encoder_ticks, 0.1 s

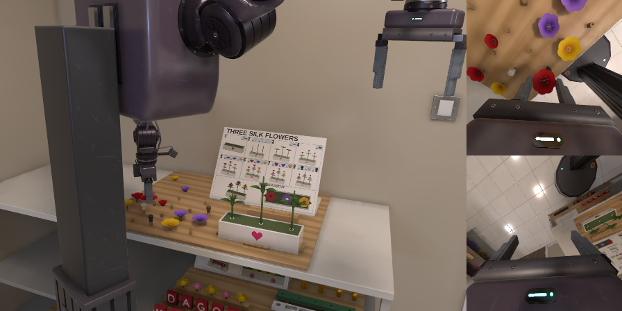R joints 27 138 -18 124 -76 43 111, 290 -438 558, 0 0 -100, 0 100 0, 110. L joints 58 78 -117 116 -35 -28 -92, 230 331 115, 0 0 -100, -45 -89 0, 48. Torso joints 935. Base. Camera -395 -692 622, 68 68 -29, 71 -70 3
2352,3613,1843,3463,1180,2536,3307,110,2704,2939,713,3365,1648,1730,997,48,935,0,0,2048

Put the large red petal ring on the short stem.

2351,3613,1843,3463,1180,2536,3307,110,2748,2899,764,3421,1518,1708,1118,48,935,0,0,2048
